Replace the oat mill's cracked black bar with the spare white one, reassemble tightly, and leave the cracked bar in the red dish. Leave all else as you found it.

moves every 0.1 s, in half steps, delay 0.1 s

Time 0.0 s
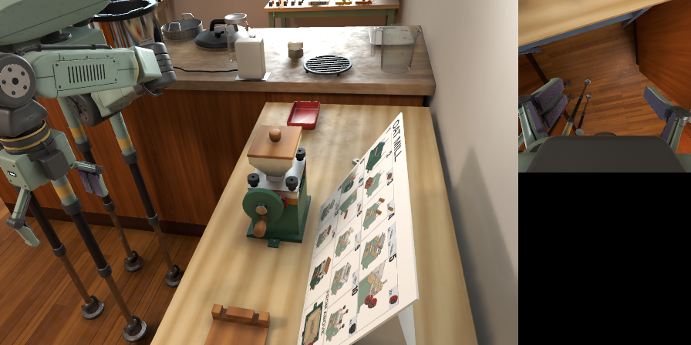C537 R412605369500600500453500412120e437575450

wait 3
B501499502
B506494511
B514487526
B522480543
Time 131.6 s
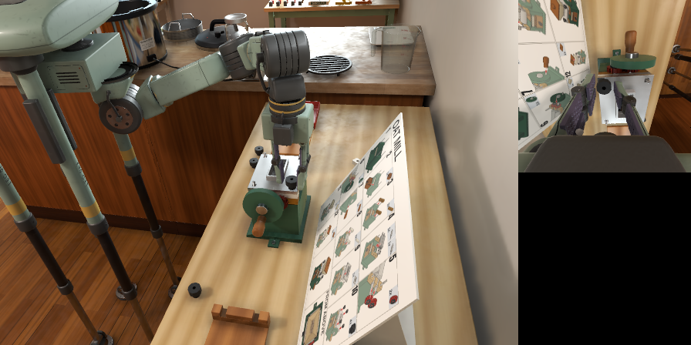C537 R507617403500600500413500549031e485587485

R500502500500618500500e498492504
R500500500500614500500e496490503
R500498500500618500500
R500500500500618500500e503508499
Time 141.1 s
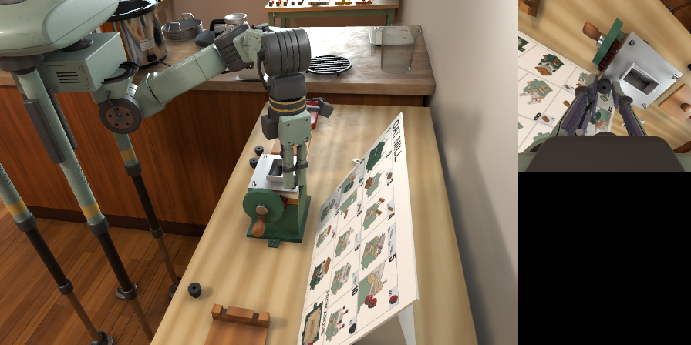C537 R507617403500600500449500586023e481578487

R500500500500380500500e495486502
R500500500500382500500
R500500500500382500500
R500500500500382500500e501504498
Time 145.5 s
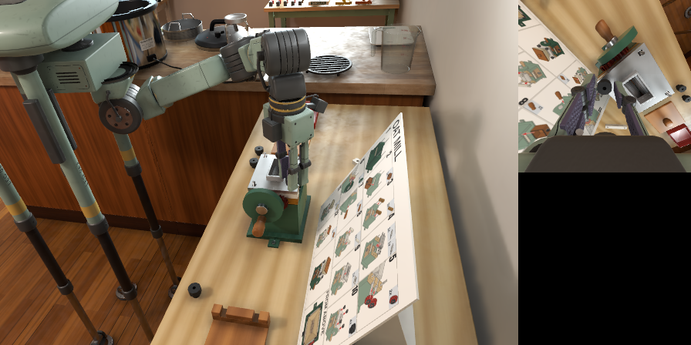C537 R507617403500600500463500593031e484586485

R500500500500612500483
R500502500500570500500
R502500501500526500500
hold
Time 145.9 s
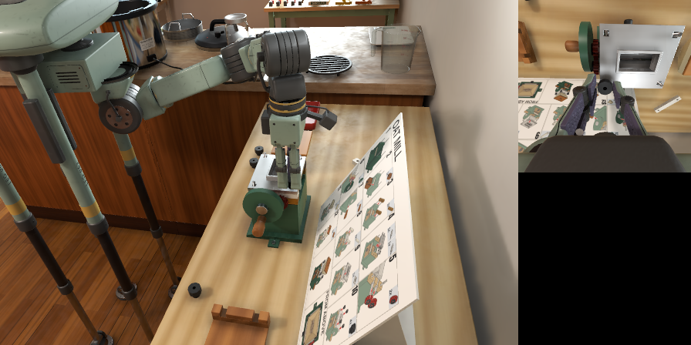C537 R507617403500600501525500597025e485588485

hold
hold
hold
hold
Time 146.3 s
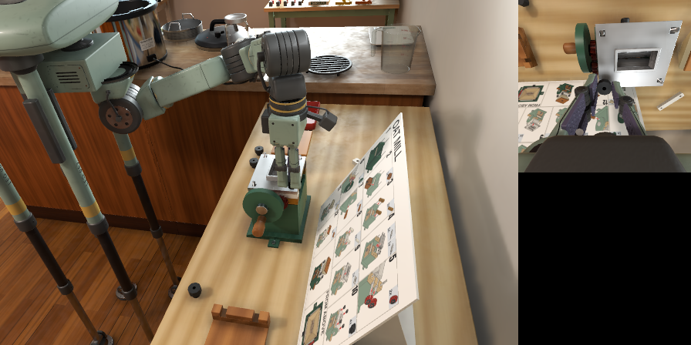C537 R507617404500600500528500596023e485588485

R501498498498448499500e495486504
R501498498498398499500
R499498497500380500500e493478505
R501498498500380500500
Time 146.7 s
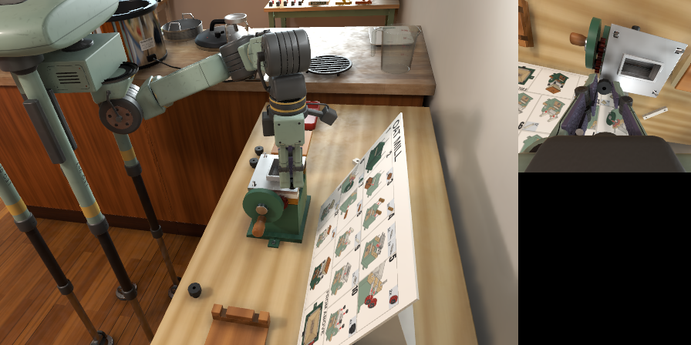C537 R507617403500600500481500598023e484585486

R501498498501378498500e491476504
R500500500501380498500
R500500500500380500500e488472505
R500500500500380500500
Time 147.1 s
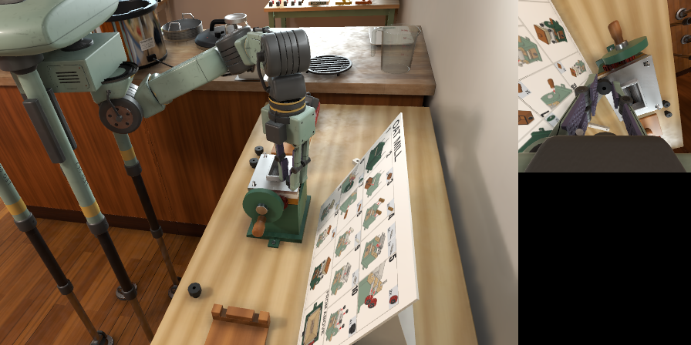C537 R507617403500600500411500546023e482580487

R500500500500380500500e489476503
R500500500500378500500
R499500502500380500500e497494501
R499500502500380500500
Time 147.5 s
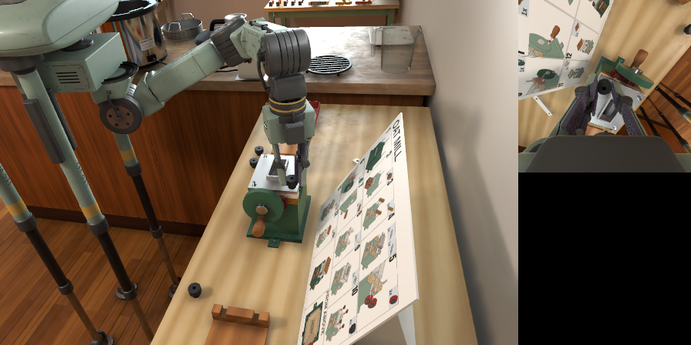C537 R507617403500600500409500458023e481577487

R499500502502382501500e501502498
R497500501502378501500
R497500501500382500500
R497498501500378500500e500502500
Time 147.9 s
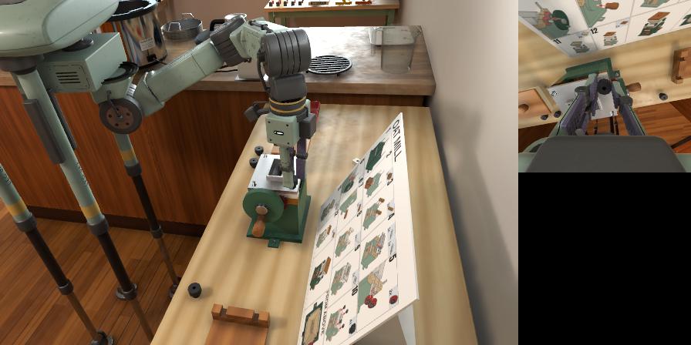C537 R507617403500600500464500407023e480576487

R497496501499380502500
R497496501499378502500e504506497
R497496501500378500500
R498496499502382501500
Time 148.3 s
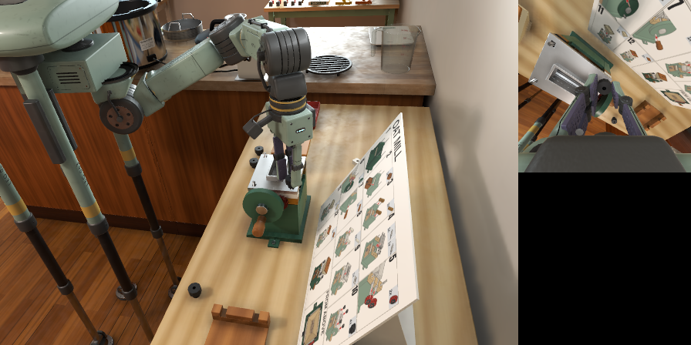C537 R507617403501600500561499421023e480576487

R498496499499382502500e488476498
R498496499500390500500
R497496501500430500500
R498498499500474500500
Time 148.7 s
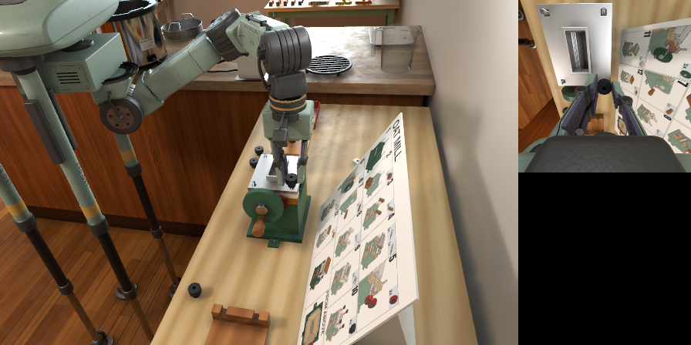C537 R507616403500600501600500490023e478572487

hold
hold
R498484499
R493468496499506502500
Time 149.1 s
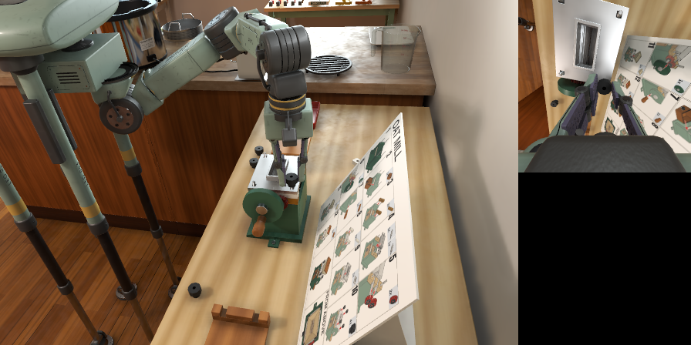C537 R507616403501600501600500496023e478572487

R475464479500538500500e493490480
R454474459500572500500e499502465
R441488445500592500500e512528454
R435500439500604500500
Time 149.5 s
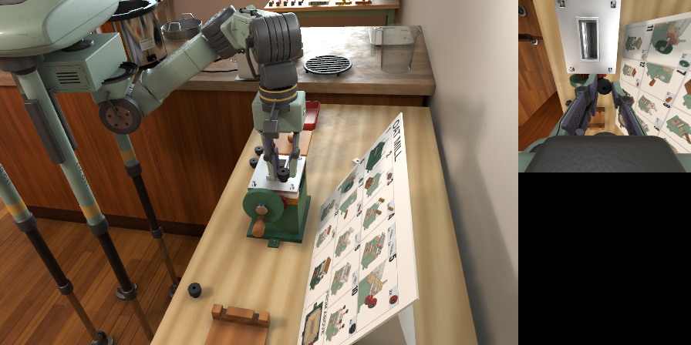C537 R502610399500600500595500469023e477571483

R438514443500604500500
R436524442500606500500e505528450
R440538447500604500500e505530455
R440548447499608502500e502528455
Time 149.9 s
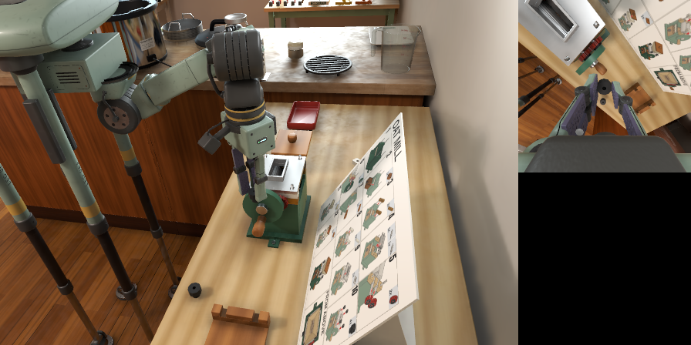C537 R487613385500600500537500407023e479580469

R444552448499606502500e500528459
R446550449500606500500e499532456
R446550452500604500500e498536453
R446552449500604500500e495538451
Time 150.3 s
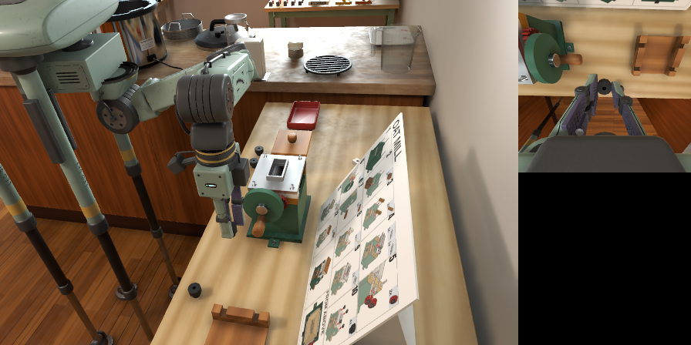C537 R474624374500600501459501409023e479586459

R444552448499606502500e491538450
R444550448499606502500e489538450
R446552449498606499500e486538451
R445552451498606499500e482536449
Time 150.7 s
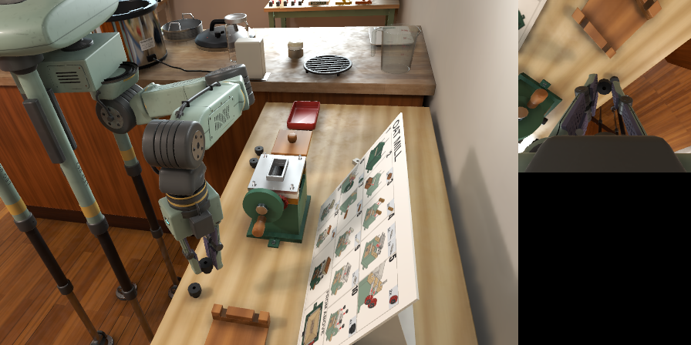C537 R464634364500600501411500455023e477593451

R449552456500596500500e481534455
R458552461500582500500e483532461
R476546478500548500500e493528480
R492536493499516502500e502520496
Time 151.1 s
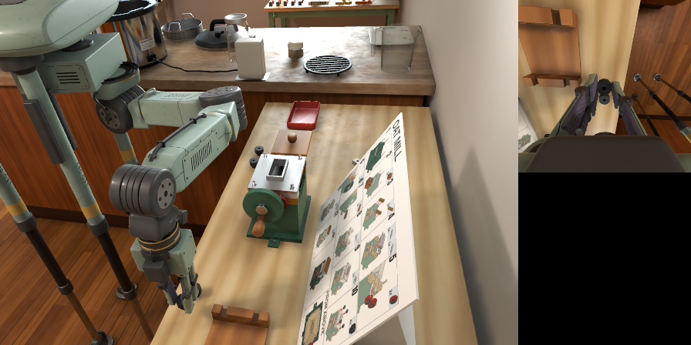C537 R453645354500600501403500525023e473600441

R500528500e506516506
R500520500498500499500e504508505
R500512500
R500506500500500500515
